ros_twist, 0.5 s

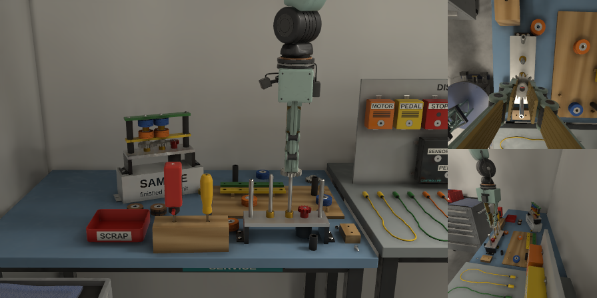R 681 129 186, 0 0 -100, 81 -59 0, 20. Camera -236 840 563, 84 -47 -29, -49 -87 0

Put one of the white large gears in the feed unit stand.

twist: {linear: {x: 0.001, y: 0.000, z: -0.109}, angular: {x: 0.01, y: 0.01, z: 0.01}}
gripper: {position: 0.011}
